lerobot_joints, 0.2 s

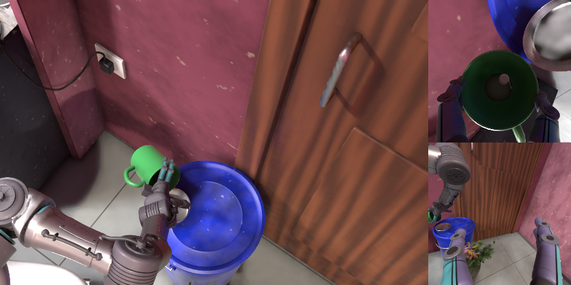R joints 131 37 28 140 -56 47 49, 304 -15 745, 49 87 -7, 85 -45 27, 83, tips 0 -50 96, 8 49 97, -8 49 97. L joints 98 6 -40 113 -49 -6 132, 129 457 525, -43 59 -68, 1 -75 -66, 77, tips 0 44 97, 8 -45 97, -8 -43 97. Torso joints 20. Camera 460 81 1883, -19 35 -92, 82 57 5
{"right_j1.pos": 130.9, "right_j2.pos": 36.6, "right_j3.pos": 28.5, "right_j4.pos": 140.4, "right_j5.pos": -55.5, "right_j6.pos": 47.3, "right_j7.pos": 48.7, "right_grip.pos": 100, "right_thumb_x.pos": 0.0, "right_thumb_y.pos": -49.8, "right_thumb_z.pos": 96.1, "right_index_x.pos": 7.6, "right_index_y.pos": 49.0, "right_index_z.pos": 96.9, "right_middle_x.pos": -7.6, "right_middle_y.pos": 49.0, "right_middle_z.pos": 96.9, "left_j1.pos": 97.6, "left_j2.pos": 5.6, "left_j3.pos": -40.4, "left_j4.pos": 113.2, "left_j5.pos": -49.1, "left_j6.pos": -6.5, "left_j7.pos": 131.6, "left_grip.pos": 93, "left_thumb_x.pos": 0.0, "left_thumb_y.pos": 44.2, "left_thumb_z.pos": 96.6, "left_index_x.pos": 7.6, "left_index_y.pos": -44.9, "left_index_z.pos": 97.0, "left_middle_x.pos": -7.6, "left_middle_y.pos": -43.4, "left_middle_z.pos": 97.4, "t1.pos": 20.1}

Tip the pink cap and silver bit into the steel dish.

{"right_j1.pos": 130.8, "right_j2.pos": 36.6, "right_j3.pos": 28.5, "right_j4.pos": 140.4, "right_j5.pos": -55.5, "right_j6.pos": 47.3, "right_j7.pos": 48.7, "right_grip.pos": 100, "right_thumb_x.pos": 0.0, "right_thumb_y.pos": -49.8, "right_thumb_z.pos": 96.1, "right_index_x.pos": 7.6, "right_index_y.pos": 49.0, "right_index_z.pos": 96.9, "right_middle_x.pos": -7.6, "right_middle_y.pos": 49.0, "right_middle_z.pos": 96.9, "left_j1.pos": 97.4, "left_j2.pos": 5.7, "left_j3.pos": -40.2, "left_j4.pos": 112.9, "left_j5.pos": -49.0, "left_j6.pos": -6.9, "left_j7.pos": 131.6, "left_grip.pos": 75, "left_thumb_x.pos": 0.0, "left_thumb_y.pos": 27.8, "left_thumb_z.pos": 99.1, "left_index_x.pos": 7.6, "left_index_y.pos": -27.9, "left_index_z.pos": 99.9, "left_middle_x.pos": -7.6, "left_middle_y.pos": -29.5, "left_middle_z.pos": 99.4, "t1.pos": 20.1}
